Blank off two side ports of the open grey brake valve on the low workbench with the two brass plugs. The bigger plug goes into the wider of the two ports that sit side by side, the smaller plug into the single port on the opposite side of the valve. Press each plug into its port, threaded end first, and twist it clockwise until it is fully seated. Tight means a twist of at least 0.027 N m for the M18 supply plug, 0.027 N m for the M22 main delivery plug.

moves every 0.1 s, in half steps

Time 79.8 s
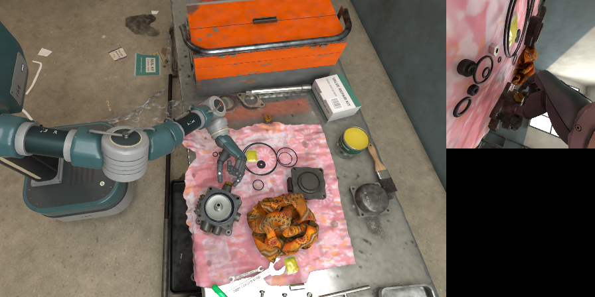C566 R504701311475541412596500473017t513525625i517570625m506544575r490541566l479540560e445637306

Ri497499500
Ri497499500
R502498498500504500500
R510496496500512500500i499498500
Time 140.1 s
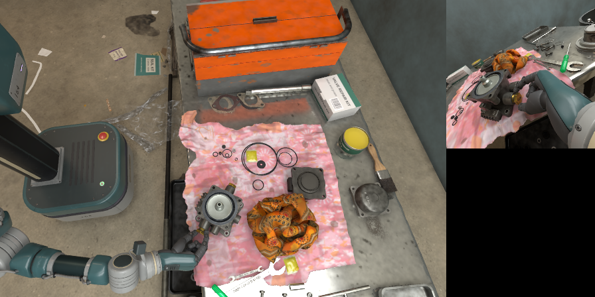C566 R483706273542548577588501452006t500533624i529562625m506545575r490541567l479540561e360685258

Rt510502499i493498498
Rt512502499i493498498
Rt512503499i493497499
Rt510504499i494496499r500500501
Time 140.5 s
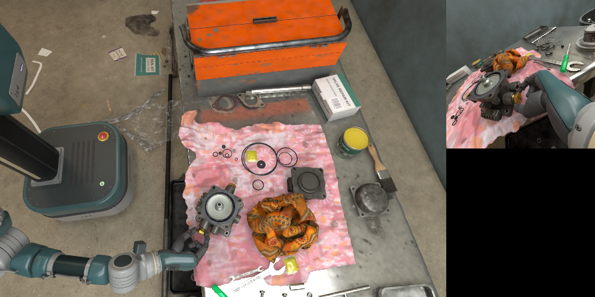C566 R483706273542548577588501452012t510529625i520566625m506545576r490541567l479540561e360685258

Rt508505499i496495499
Rt504499500i497501500
Rt502496500i498505500
Rt500495500
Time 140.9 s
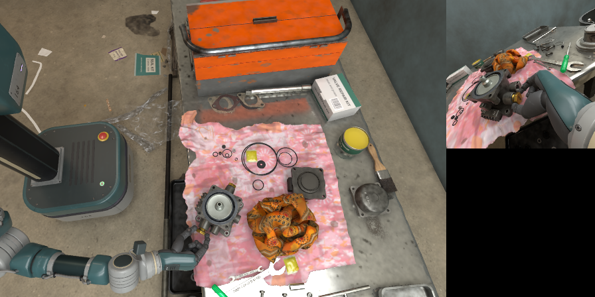C566 R484706273542548577588501452017t516526625i515569625m506545576r490541568l479540561e360685258

Rt495497500i505503500
Rt488501500i512499500
R500500502t483506500i516494500
Rt485509499i513492499
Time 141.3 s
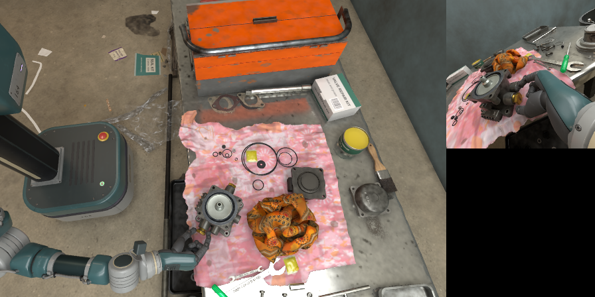C566 R484706274542548577588501452014t501527625i530567626m506545576r490541568l479540561e360685258

Rt494509499i506492499
Rt502508499i499493499
Rt505507500i495493499
Rt506505500
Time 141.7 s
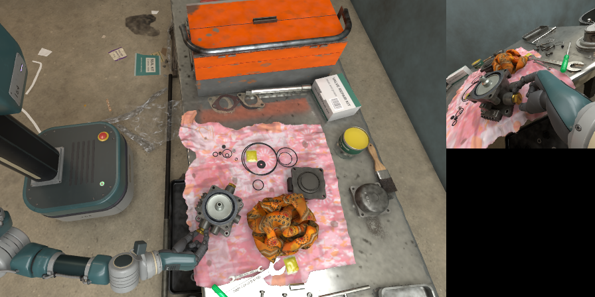C566 R484707273542548577588501452003t499534624i531560625m506545576r490541568l479540561e360685258

Rt506504500i496497499
R498498502t507503500i496498499
Rt508502500i495498499
Rt510501500i494498499
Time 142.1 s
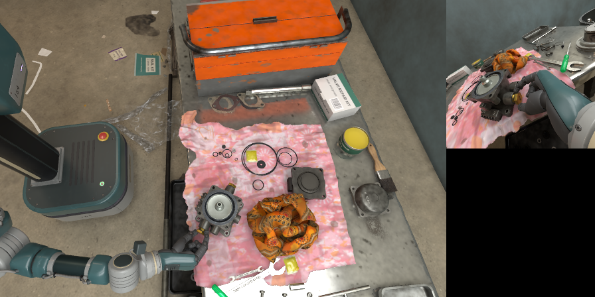C566 R484707274542548577588501452007t502532624i527563625m506545576r490541568l479540561e360685258

Rt511501499i493498498
Rt511502499i492497499
Rt510504499i493496499
Rt509505499i495496499
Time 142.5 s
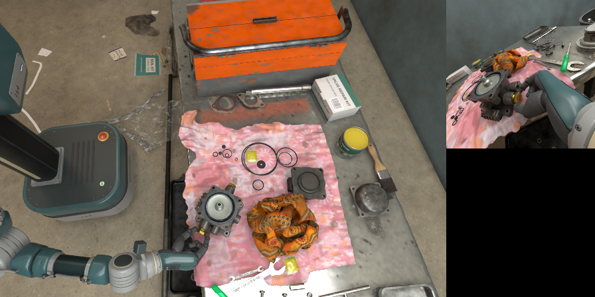C566 R484707274542548577588501452012t513528625i517566625m506545576r490541568l479540561e360685258

Rt505499500i496501500
Rt503497500i498503500
Rt502495500i499505500
Rt498497500i502504500
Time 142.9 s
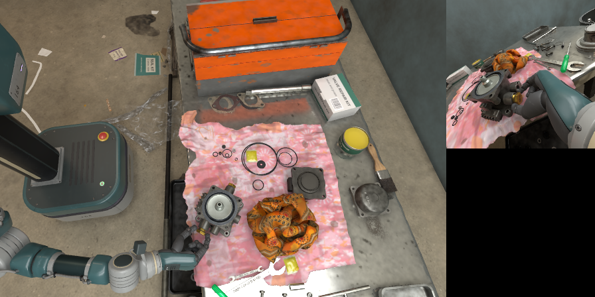C566 R484706274542548577588501452018t517524625i515570625m506545576r490541568l479540561e360685258

Rt491499500i509501500
Rt484504500i515496500
Rt483508499i515492499
Rt490509499i509492499
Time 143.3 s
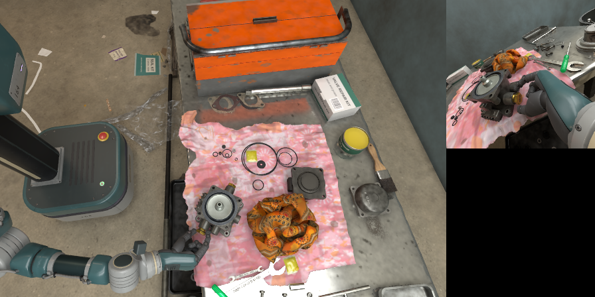C566 R484706274542548577588501452011t499529625i532565625m506545576r490541568l479540561e360685258

Rt498508499i501493499
Rt504508500i496493499
Rt506507500i495493499
Rt506504500i496496499
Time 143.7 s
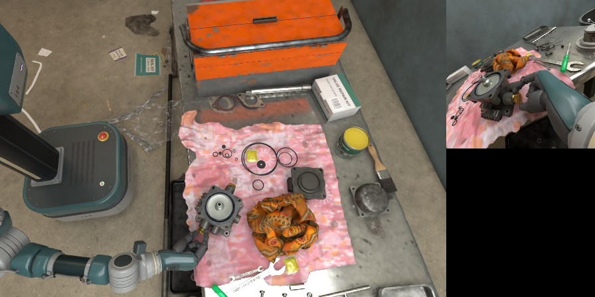C566 R484706273542548577588501452003t499535624i530560625m506545576r490541568l479540561e360685258

Rt506503500
Rt508502500i496498499
Rt509501500i494499499
Rt511501500i493499499
